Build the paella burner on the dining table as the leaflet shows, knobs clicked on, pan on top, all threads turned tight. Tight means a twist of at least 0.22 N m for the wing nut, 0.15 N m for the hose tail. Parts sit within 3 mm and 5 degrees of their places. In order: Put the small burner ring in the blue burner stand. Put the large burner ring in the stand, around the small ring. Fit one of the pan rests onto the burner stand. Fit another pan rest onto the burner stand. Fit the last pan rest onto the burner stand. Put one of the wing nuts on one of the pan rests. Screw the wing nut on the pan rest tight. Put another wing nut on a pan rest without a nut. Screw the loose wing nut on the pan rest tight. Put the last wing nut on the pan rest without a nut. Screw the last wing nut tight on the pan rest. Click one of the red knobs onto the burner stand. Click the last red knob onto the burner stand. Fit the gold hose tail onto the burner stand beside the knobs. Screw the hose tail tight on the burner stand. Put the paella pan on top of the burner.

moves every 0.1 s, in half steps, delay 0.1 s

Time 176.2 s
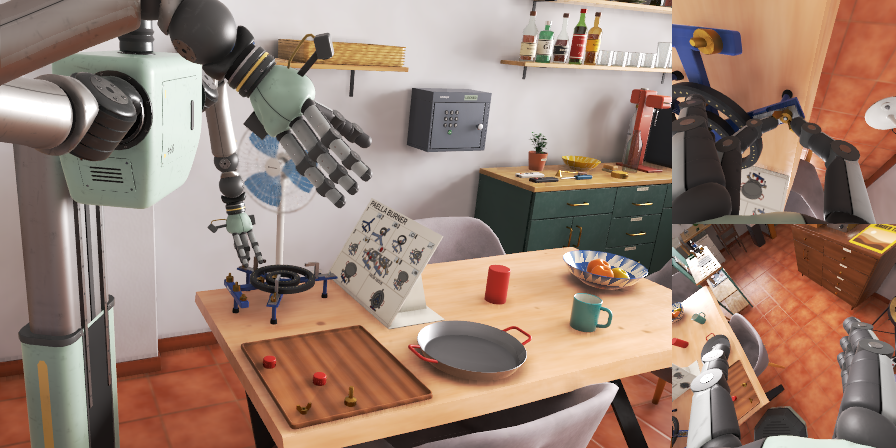C517 R511542438579561502488519403126t500425645i523574647m500574647r477574647e392524407 L439676701519597486459521589014t500517644i523411639m500486646r477411640e415532694

L497498499500500500500t500494498i500505503m500510497r500505503
Lt500493498i500505503r500505503
Li500505502m500510496r500505502
Lr500503501
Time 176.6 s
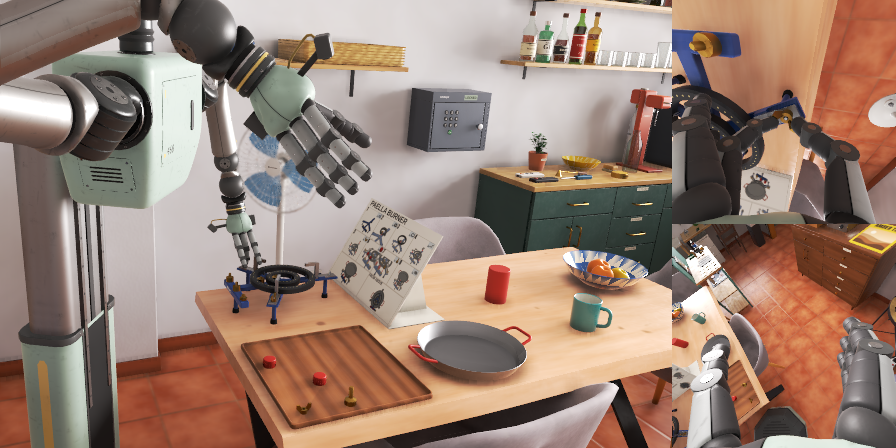C517 R511542438579561502488519403126t500425645i523574647m500574647r477574647e392524407 L439676701519597486460521589013t500518645i523416642m500486646r477416642e415532694

Li500503501r500503501
Lt500494498i500504502m500508497r500504502
L497498499502508499500t500496499i500502501m500505499r500502501
L497500499505520496500t500497499i500498499m500503499r500498499
L497500499505518496500t500498499i500493497m500503499r500493497
